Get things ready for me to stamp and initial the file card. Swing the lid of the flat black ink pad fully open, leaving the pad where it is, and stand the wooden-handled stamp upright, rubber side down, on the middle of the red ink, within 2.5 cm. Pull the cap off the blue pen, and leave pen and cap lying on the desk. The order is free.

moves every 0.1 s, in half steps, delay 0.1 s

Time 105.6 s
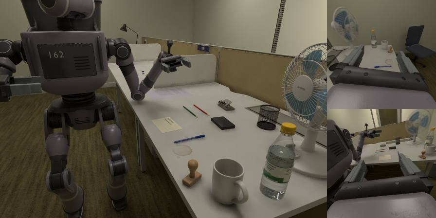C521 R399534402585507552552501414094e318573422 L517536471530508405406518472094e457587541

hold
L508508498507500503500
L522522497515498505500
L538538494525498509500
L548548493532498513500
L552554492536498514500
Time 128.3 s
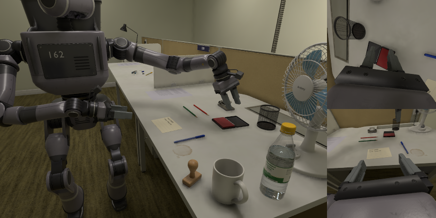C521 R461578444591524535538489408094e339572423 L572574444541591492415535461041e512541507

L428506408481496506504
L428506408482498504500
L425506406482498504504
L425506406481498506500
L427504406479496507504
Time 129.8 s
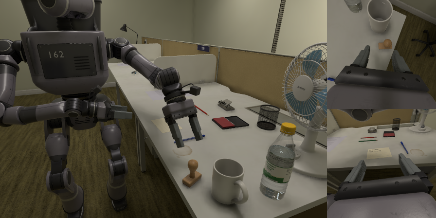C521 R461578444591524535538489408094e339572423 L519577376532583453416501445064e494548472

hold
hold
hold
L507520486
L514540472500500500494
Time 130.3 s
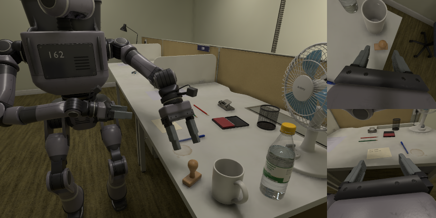C521 R461578444591524535538489408094e339572423 L518577374531582452416500445064e493548470

L518556461
L520558461500500500488e468478458
L519552467e468476460
L516534478
L508520488
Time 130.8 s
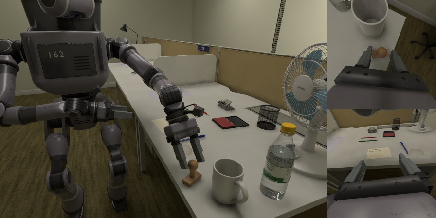C521 R461578444591524535538489408094e339572423 L522590365531582452416500445052e485543461

hold
hold
L500500500500500500466
hold
hold
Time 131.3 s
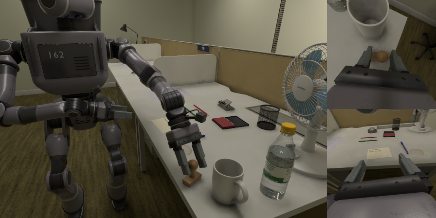C521 R461578444591524535538489408094e339572423 L523592364531582452416500445052e484543460

hold
hold
hold
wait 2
L500474500
L501446504500498500500
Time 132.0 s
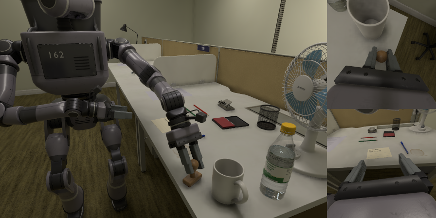C521 R461578444591524535538489408094e339572423 L523592365531582452416500445029e484543460

L514426524500492500500
L528428549500486500500
L542454577500480500500
L551480597500474500500
L555498608502470500500
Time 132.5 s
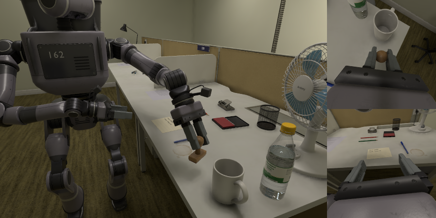C521 R461578444591524535538489408094e339572423 L530576379538582456425500434029e497544473

L557500608502470500500
L555500607500470502500
L557502608500470502500
L555502607500472500500
L555500607502472500500
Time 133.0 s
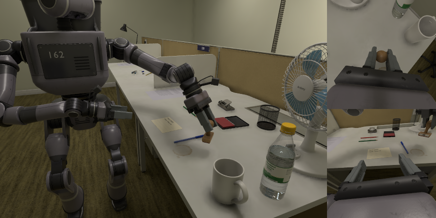C521 R461578444591524535538489408094e339572423 L543576404547582467443500418029e506546490

L555498607502470500500
L555500607500470502500
L555500607500470500500
L554498605500470500500
L554500605502470500500
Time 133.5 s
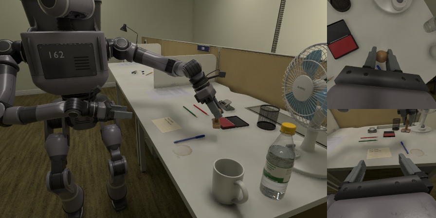C521 R461578444591524535538489408094e339572423 L558576432554582480466500406029e512543510

L552502605502472502500
L552510605500472502500
L550520602500472500500
L542524585500476500500
L531520563502482500500
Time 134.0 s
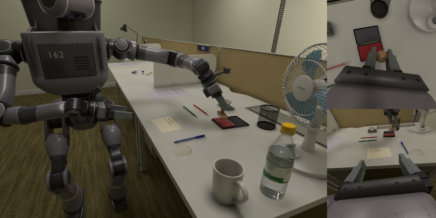C521 R461578444591524535538489408094e339572423 L571579459557582495491500400029e514533528

L516510535500490500500
L507504515500496500500
hold
hold
hold
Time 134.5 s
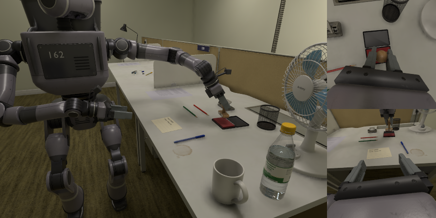C521 R461578444591524535538489408094e339572423 L574581465557582498497500400029e514529532

L502524502
L504546501
L504548501
L502526500
L500510500
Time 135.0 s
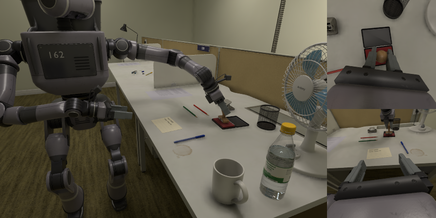C521 R461578444591524535538489408094e339572423 L575588465557582498497500400029e514532531

hold
hold
hold
L500504500500500502533
hold
hold
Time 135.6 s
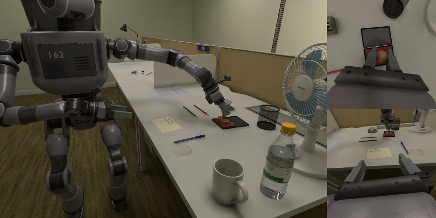C521 R460578444591524535538489408094e339572423 L575589465557582498497500400029e513533531

L500504500502500500500
hold
hold
L500500500
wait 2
L478468501
